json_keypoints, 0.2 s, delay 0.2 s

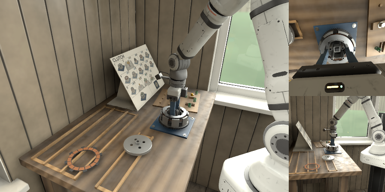R 154 -431 78, 0 -1 -100, -71 -70 1, 56. Base. Camera 540 220 507, -31 -84 -44, -94 34 1
{"arm": {"points": [154.0, -430.0, 198.0, 180.5, -404.3, 77.7, 126.6, -457.4, 78.3]}, "base": [0.0, 0.0, 0.000]}

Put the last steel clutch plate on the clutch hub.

{"arm": {"points": [153.9, -430.1, 193.8, 181.7, -403.3, 73.6, 125.4, -458.6, 74.1]}}
